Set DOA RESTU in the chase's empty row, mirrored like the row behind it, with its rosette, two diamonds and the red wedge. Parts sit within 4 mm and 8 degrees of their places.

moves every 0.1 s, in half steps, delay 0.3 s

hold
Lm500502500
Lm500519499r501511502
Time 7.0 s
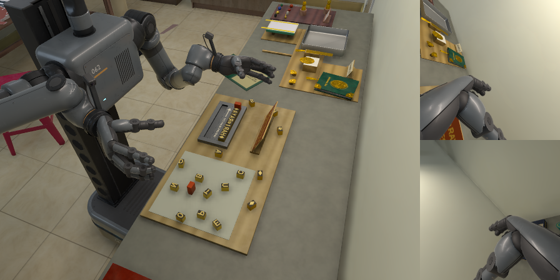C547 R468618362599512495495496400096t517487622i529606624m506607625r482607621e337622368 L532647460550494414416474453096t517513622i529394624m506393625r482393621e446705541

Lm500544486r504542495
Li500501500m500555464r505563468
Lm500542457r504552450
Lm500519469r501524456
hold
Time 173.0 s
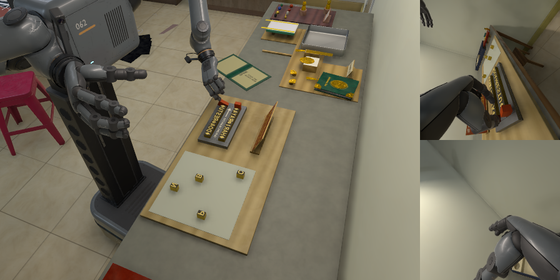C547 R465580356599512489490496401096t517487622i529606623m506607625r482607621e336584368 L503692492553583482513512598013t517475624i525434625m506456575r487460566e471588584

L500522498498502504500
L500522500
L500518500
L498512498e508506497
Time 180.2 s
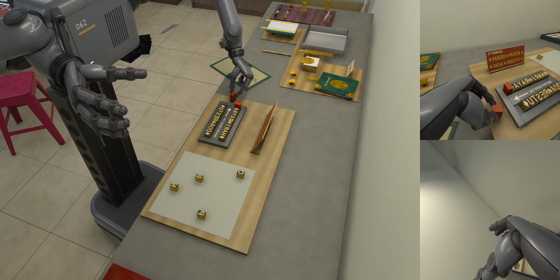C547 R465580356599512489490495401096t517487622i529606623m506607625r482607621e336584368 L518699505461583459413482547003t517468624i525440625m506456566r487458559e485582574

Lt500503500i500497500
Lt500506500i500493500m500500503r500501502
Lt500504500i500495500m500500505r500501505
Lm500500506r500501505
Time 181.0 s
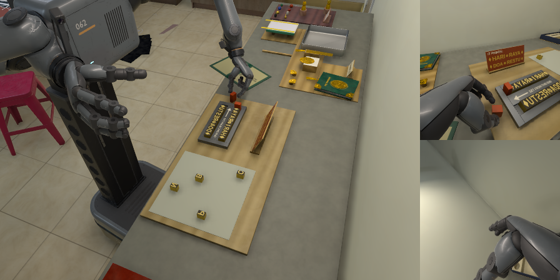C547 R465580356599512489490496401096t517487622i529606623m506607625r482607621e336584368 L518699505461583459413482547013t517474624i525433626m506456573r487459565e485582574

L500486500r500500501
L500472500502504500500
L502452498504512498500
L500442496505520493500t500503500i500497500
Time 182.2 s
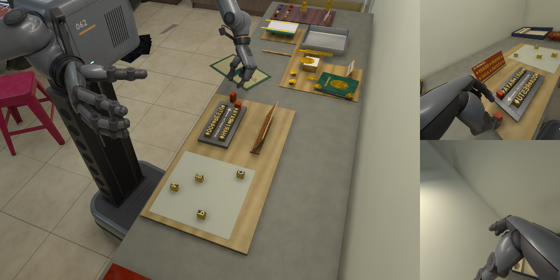C547 R465580356599512489490496401096t517487622i529606623m506607625r482607621e336584368 L518686504460591485440486579019t516478624i526429626m506456575r487460567e479577576

L499498494503534488500
L497498494503534488500
L496498496501536488500
L496500496499536488500
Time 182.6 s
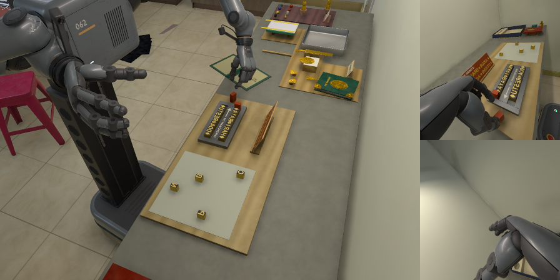C547 R465580356599512489490496401096t517487622i529606623m506607625r482607621e336584368 L518686503466594496459489590019t516478624i526429626m506456575r487460567e482577574

L498500496499534488500
L498498496499534488500
L496498496497534488500
L496498496496534486500
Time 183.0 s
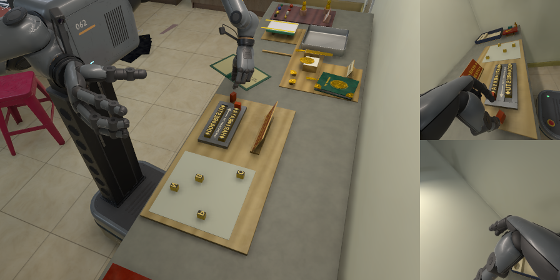C547 R465580356599512489490496401096t517487622i529606623m506607625r482607621e336584368 L518685503475597503484492598019t516478624i526429626m506456575r487460567e484578573

L496500496497534488500
L494500497495534489500
L496500498493534489500
L496504498493534491500
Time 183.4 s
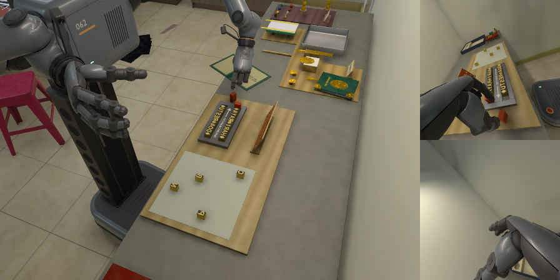C547 R465580356599512489490496401096t517487622i529606623m506607625r482607621e336584368 L517685502487599506513495599019t516478624i526429626m506456575r487460567e485579572

L496514498493534491500
L496526498493532491500
L498538498495526492500
L498540500495518494500
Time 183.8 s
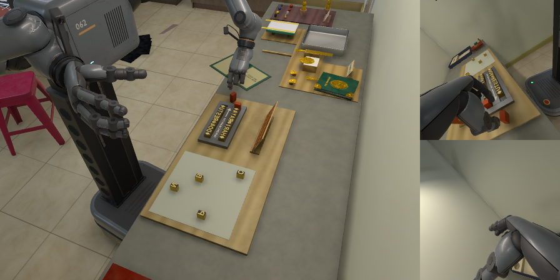C547 R465580356599512489490496401096t517487622i529606623m506607625r482607621e336584368 L516687501495600503535499594019t516478624i526429626m506456575r487460567e487580571

L498528500498510498500
L500516500500504500500
hold
hold
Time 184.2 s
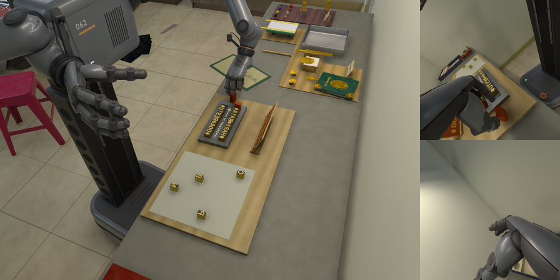C547 R465580356599512489490496401096t517487622i529606623m506607625r482607621e336584368 L516694501499600500548500588019t516478624i526429626m506456575r487460567e491584568

hold
L498510502
L498518502500502500500
L500522502
L502522500
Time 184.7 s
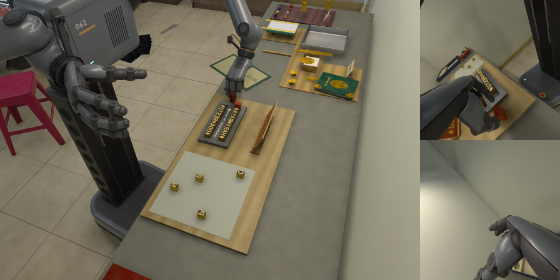C547 R465580356599512489490496401096t517487622i529606623m506607625r482607621e336584368 L516696501499600501549500587019t516478624i526429626m506456575r487460567e492585567

L500518500
L498512500
L500506500
hold
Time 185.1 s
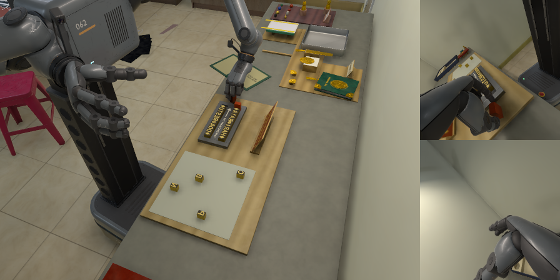C547 R465580356599512489490496401096t517487622i529606623m506607625r482607621e336584368 L516701501499600501549500587019t516478624i526429626m506456575r487460567e494587566

hold
Lt500495500i499506500
Lt500493500i499508500
Lt500493499i499508499
Lt500494500i499508499
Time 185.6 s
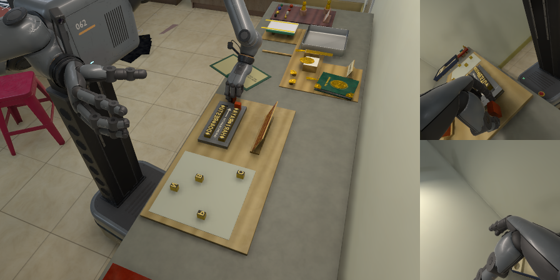C547 R465580356599512489490496401096t517487622i529606623m506607625r482607621e336584368 L516701501499600501550500587019t516478624i526429626m506456575r487460567e494588566

Lt501498500i500504499
Lt501495499i499507498m500500498r500500498
L500498500m500500497r500500497
L500490500t501493498i499507498m500500497
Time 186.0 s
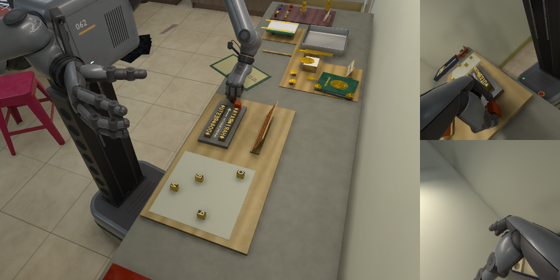C547 R465580356599512489490496401096t517487622i529606623m506607625r482607621e336584368 L516701501499600501550500587009t516473624i525437626m506456575r487460567e494588566

L498478500500504500500m500500497r500500497e498486500
L496460496500512500500
L495448492500518500500m500500497r500499498
L491456491500526500500
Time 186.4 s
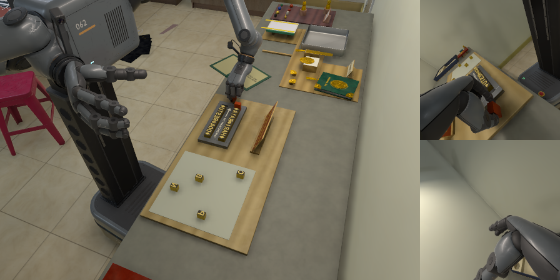C547 R465580356599512489490495401096t517487622i529606623m506607625r482607621e336584368 L516699502499600501551500586009t516472624i525438625m506456571r487460563e494586566

L489470487500534500500
L491486487500536502500
L490496485500536502500
L491500487500536500500
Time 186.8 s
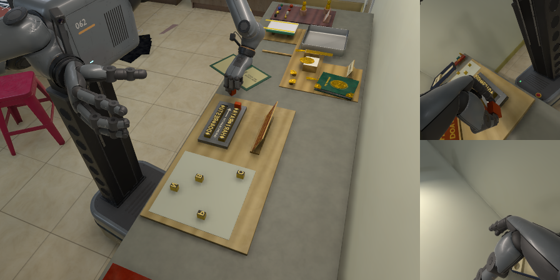C547 R465580356599512489490495401096t517487622i529606623m506607625r482607621e336584368 L514690500500600500563500577009t516472624i525438625m506456568r487459561e493583566

L489500487500538500500
L489500487500536500500
L489500487500536500500e521504472
L489500487500536500500
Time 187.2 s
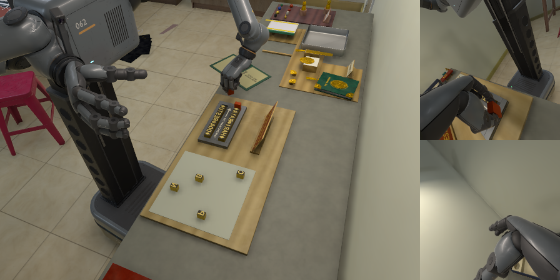C547 R465580356599512489490496401096t517487622i529606623m506607625r482607621e336584368 L512689497499600500582500557009t516472624i525438625m506456568r487459561e497585562

L489500487500536500500
L489500487500536500500
L489500487500536500500
L489502489500536500500
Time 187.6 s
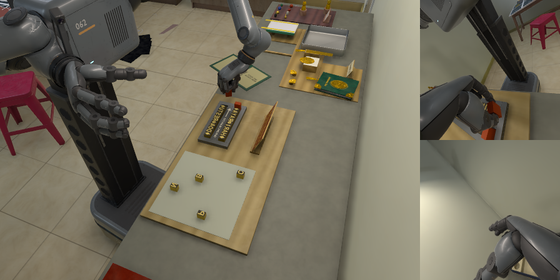C547 R465580356599512489490496401096t517487622i529606623m506607625r482607621e336584368 L510689494499600500595501531009t516472624i525438625m506456568r487459561e501587556

L489506489500534500500
L491512489500530500500
L493516491500522500500
L496514496500514500500
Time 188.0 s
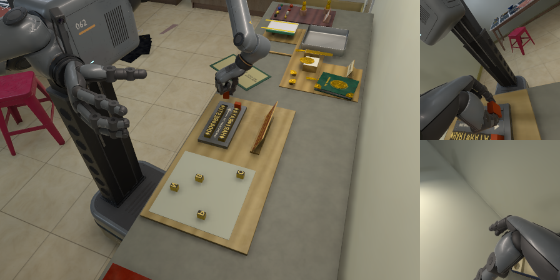C547 R465580356599512489490496401096t517487622i529606623m506607625r482607621e336584368 L507690491499600500600501501009t516472624i525438625m506456568r487459561e504589551

L498510500
hold
hold
hold
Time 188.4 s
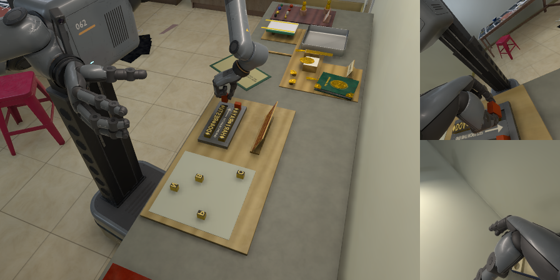C547 R465580356599512489490496401096t517487622i529606623m506607625r482607621e336584368 L506693490499600500599501489009t516472624i525438625m506456568r487459561e506591548

L500502496504498500500
L499506494506498499500
L500514496
L500518500
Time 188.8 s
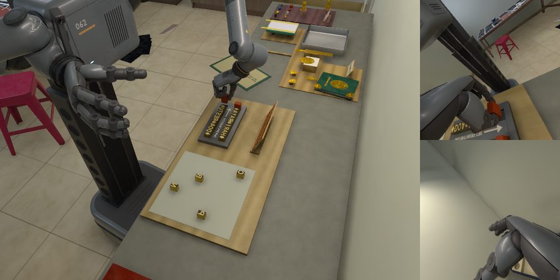C547 R465580356599512489490496401096t517487622i529606623m506607625r482607621e336584368 L506693490499600502600501490009t516472624i525438625m506456568r487459561e506592547

L500516502
L500512500
L500508500
L500506500
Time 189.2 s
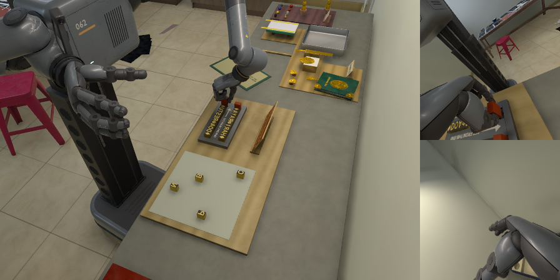C547 R465580356599512489490496401096t517487622i529606623m506607625r482607621e336584368 L506696489500600503600501490009t516472624i525438625m506456568r487459561e507594546

hold
hold
hold
L500498500e502494496
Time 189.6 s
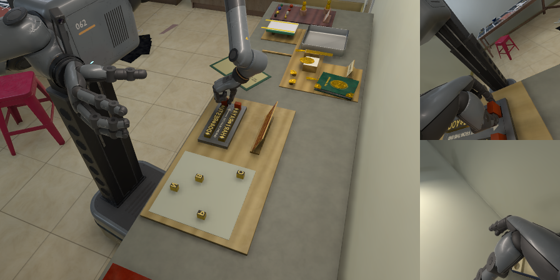C547 R465580356599512489490496401096t517487622i529606623m506607625r482607621e336584368 L506698489500600503600501490009t516472624i525438625m506456568r487459561e507595545

L500496500
hold
L498500500
L498504500
L500506500
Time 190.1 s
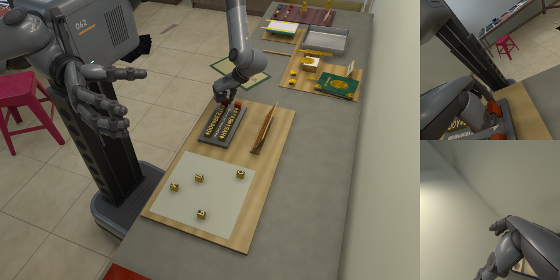C547 R465580356599512489490496401096t517487622i529606623m506607625r482607621e336584368 L506697489500600503600501490009t516472624i525438625m506456568r487459561e507594545

L500504500
hold
hold
L502500502500490500500t502490498i499510497r500500499
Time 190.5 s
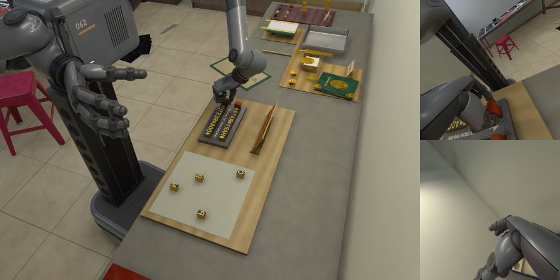C547 R465580356599512489490496401096t517487622i529606623m506607625r482607621e336584368 L506698489500600503600501490009t516472624i525438625m506456568r487459561e508594545

L502500504500480500500t503479494i498521492
L502502502500480500500t505467487i497532484m500499499
L500502502500486500500t507462482i497537479m500499498r500499498
L502504500500492500500m500500497r500499497
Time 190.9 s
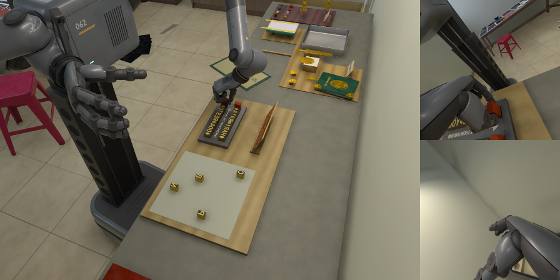C547 R465580356599512489490496401096t517487622i529606623m506607625r482607621e336584368 L506698490500600503600501498008t516472623i525438625m506456568r487459561e507594546

L502506498500494500500t510463483m500500497
L502506498r500499498
L502508500t512465484m500499498
L502510500
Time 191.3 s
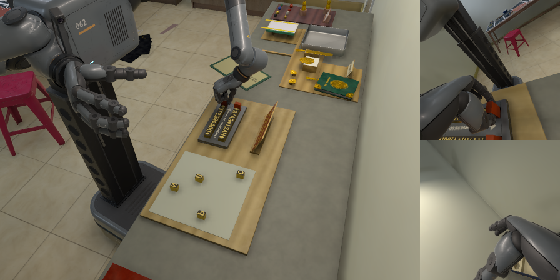C547 R465580356599512489490495401096t517487622i529606623m506607625r482607621e336584368 L506698490499600503600501506005t512469622i525439625m506456565r487458558e506594547

L502510500
hold
hold
Lt513464483i497537479r500500499
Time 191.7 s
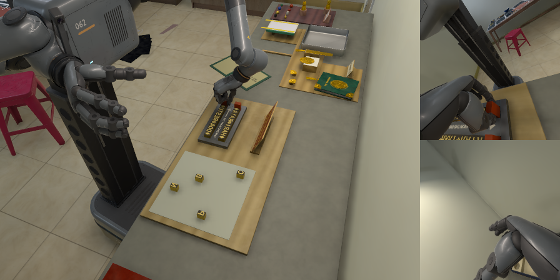C547 R465580356599512489490496401096t517487622i529606623m506607625r482607621e336584368 L506699490499600503600501506006t512469623i525439625m506455563r486457557e507594547

hold
hold
L504506500500498500500
L504508502500494498500
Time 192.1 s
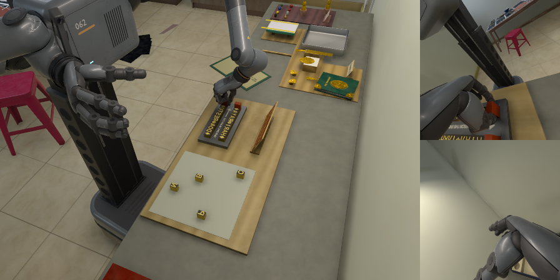C547 R465580356599512489490496401096t517487622i529606623m506607625r482607621e336584368 L506699490499600503600501506006t513469623i525439625m506455563r486457556e507595547

L504510502
L504510500
L504510500
L504510500
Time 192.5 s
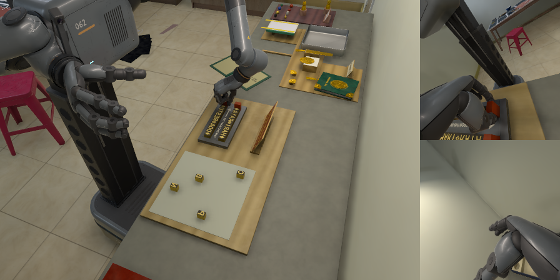C547 R465580356599512489490496401096t517487622i529606623m506607625r482607621e336584368 L506700490500600503600500509006t513469623i525438625m506455563r486457556e506595548

Lt513464483
hold
hold
L502508500500508500500t513469487i498533483
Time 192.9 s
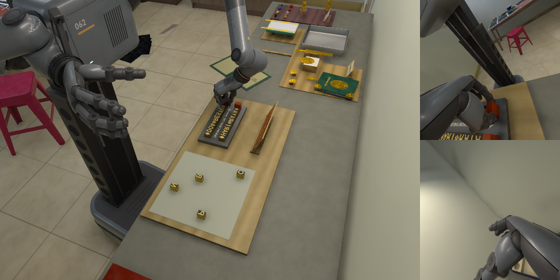C547 R465580356599512489490496401096t517487622i529606623m506607625r482607621e336584368 L506700490500600503600500509006t513469623i525438625m506455563r486457556e506595547

L500504500500514500500t513473490i498529486
L500502500500512500500t512476491i498526488
L500500502t510478493i498524490
L502498502t509479493i498523491
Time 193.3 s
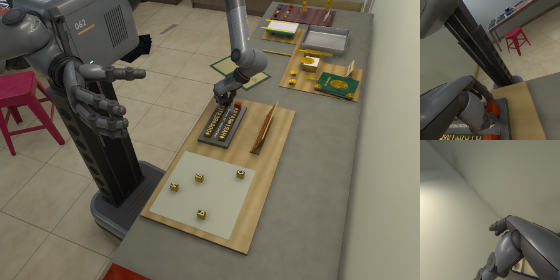C547 R465580356599512489490496401096t517487622i529606623m506607625r482607621e336584368 L506700489500600503600500504007t516470623i525438625m506455563r486457556e507595546

L502500502t508480494i498521492
L502504502t508481494
L502506502i498520492
R502500502 Lt508482495
hold
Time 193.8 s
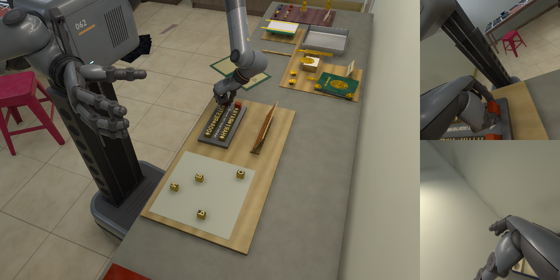C547 R465580356599512489490496401096t517487622i529606623m506607625r482607621e336584368 L506700489499600503600500501008t517471623i525438625m506455563r486457556e507595546

R502500500 L502506502i498519493
hold
hold
L500502500
L500500498t506487496i499514495
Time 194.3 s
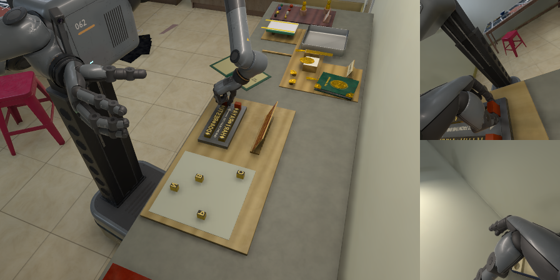C547 R465580356599512489490496401096t517487622i529606623m506607625r482607621e336584368 L506700489500600503600500501008t517471624i525438625m506455563r486457556e507595546

Lt502495499i500505499
L500500500500500500500t500501500i500499500
Lt500501500i500499500
Lt500501500i500498500
Lt500502500i500498500
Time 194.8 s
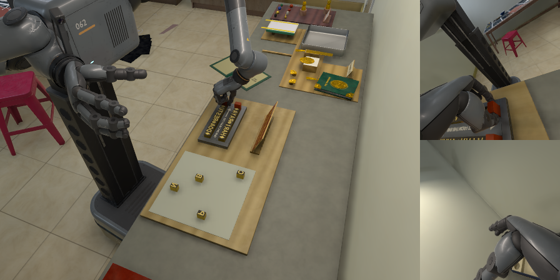C547 R465580356599512489490496401096t517487622i529606623m506607625r482607621e336584368 L506700489500600504600500501011t517474624i525436626m506455563r486457556e507595546

Lt500505500i500494500m500501502r500501502
L500500500m500501505r500501505
Lt500502500m500500506r500501505
Lt500499500i500499499m500500506r500501505
L500498500m500500506r500501505
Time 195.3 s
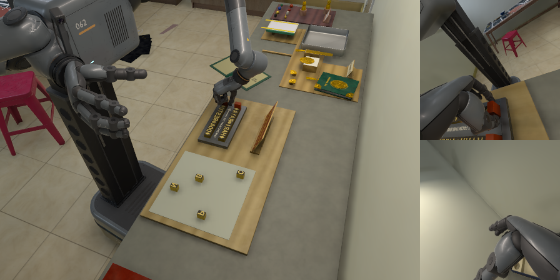C547 R465580356599512489490496401096t517487622i529606623m506607625r482607621e336584368 L506700489500600504600500501018t517478624i526431626m506456567r487458559e507595546

L500490500m500501505r500501505e502488496
L500476500t500502500i500498500e500480500
L500454502t500508500i501492500e492476517
L503436506t500513500i501487500e487470526
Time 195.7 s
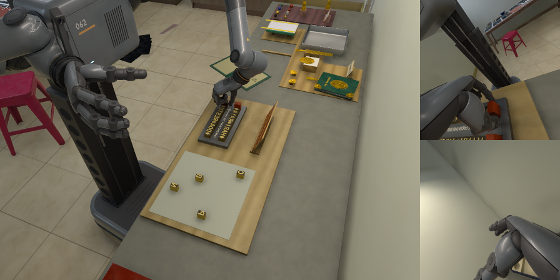C547 R465580356599512489490496401096t517487622i529606623m506607625r482607621e336584368 L506699489500600504600500501017t517477624i526430625m506456573r487459565e507594546

R498500502 L512430519t500515500i501486500e483462528
L522436536
L529456549
L534476553i500498500
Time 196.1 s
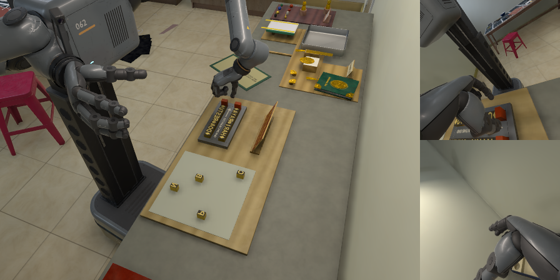C547 R465580356599512489490496401096t517487622i529606623m506607625r482607621e336584368 L508685492500600503600500501037t517490624i527416625m506457574r487459566e504587551

L526492539
L512498521
L505500508
hold
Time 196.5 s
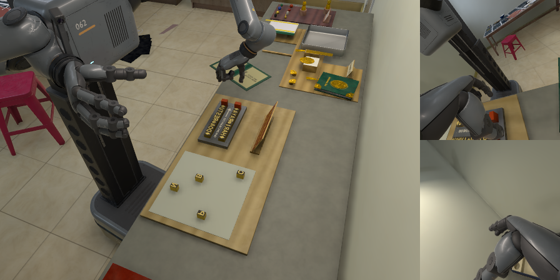C547 R465580356599512489490495401096t517487622i529606623m506607625r482607621e336585368 L513680501499600503600500502042t517494624i527414625m506457574r487459566e500584557

hold
hold
hold
hold
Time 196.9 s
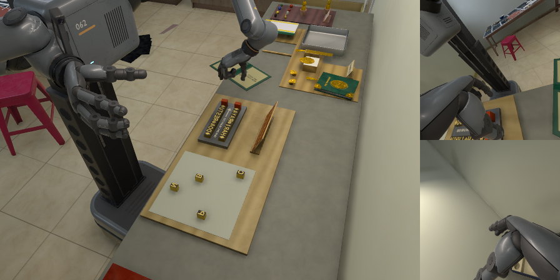C547 R465580356599512489490496401096t517487622i529606623m506607625r482607621e336584368 L514680502499600503600501501042t517494624i527414625m506457574r487459566e500584558

hold
hold
hold
hold
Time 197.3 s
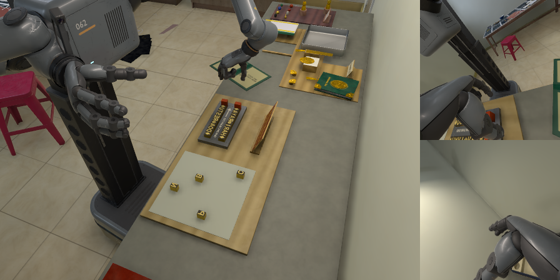C547 R465580356599512489490496401096t517487622i529606623m506607625r482607621e336584368 L514680502499600503600501501042t517494624i527414625m506457574r487459566e500584557

hold
hold
hold
hold
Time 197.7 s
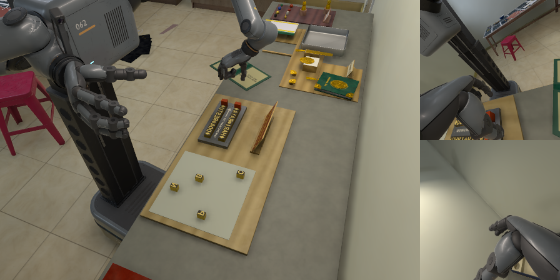C547 R465580356599512489490496401096t517487622i529606623m506607625r482607621e336584368 L514680502499600503600501501042t517494624i527414625m506457574r487459566e500584557

done
